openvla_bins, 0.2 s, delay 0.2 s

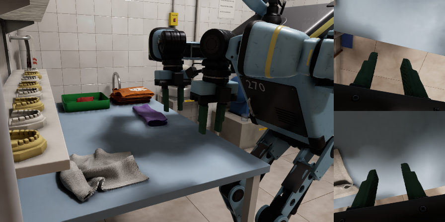R 21 -12 825, 1 99 17, 92 -8 39, 38. L 112 43 649, -5 96 27, 90 -7 44, 39. Base. Camera 1129, 3 -96 -28

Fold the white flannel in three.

102 138 119 117 127 124 89 99 136 125 127 125 130 89 128 128 128
